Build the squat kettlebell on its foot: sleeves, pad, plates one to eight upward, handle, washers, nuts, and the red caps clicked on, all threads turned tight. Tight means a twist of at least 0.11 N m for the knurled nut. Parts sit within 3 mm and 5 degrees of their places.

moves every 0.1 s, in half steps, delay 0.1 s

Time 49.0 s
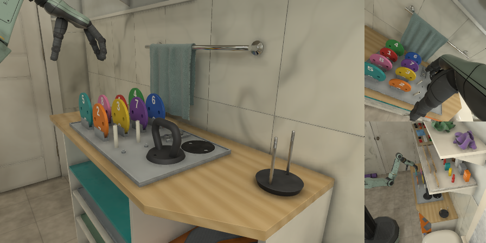C517 R417508454500600500586500550115t519487648i527625649m505626650r484626645e382514378

hold
B503500500
B512500499
B523500498
B533500497
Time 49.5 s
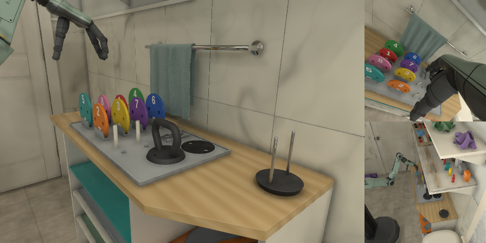C517 R419507455501600501587499550115t519487648i527625649m505626650r484626645e384514379

B542500495
B549500495
B553500495
B556500494
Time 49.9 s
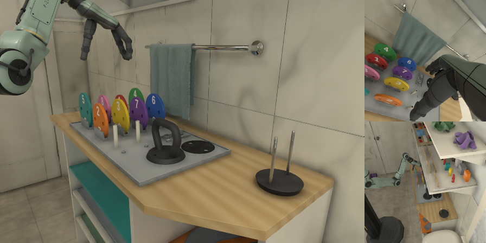C517 R442508466500600500587500549115t519487648i527625649m505626650r484626645e406514391

B556500494
B553500494
B547500495
B540500496
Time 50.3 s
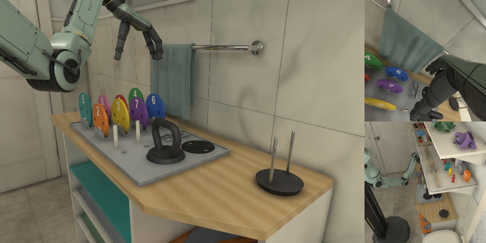C517 R466508476500600500588500547115t519487648i527625649m505626650r484626645e428514402

B531500497
B521500497
B510500499
hold
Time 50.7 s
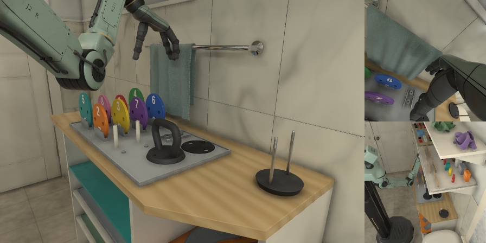C517 R476508480500600500588500547115t519487648i527625649m505626650r484626645e437514406

hold
hold
hold
hold
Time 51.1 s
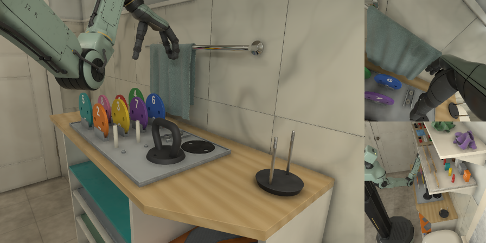C517 R475507480500600500588500547115t519487648i527625649m505626650r484626645e437514406

hold
hold
hold
Ri501500500r500494501
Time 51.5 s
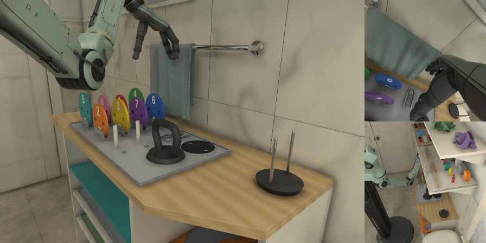C517 R475508480500600500588500547115t519487648i527625649m505626650r484626645e437514406

Ri502500500m501500500r500468498
Ri503500500m502500500r501430472
Rm503500500r503432442
Rr506462442
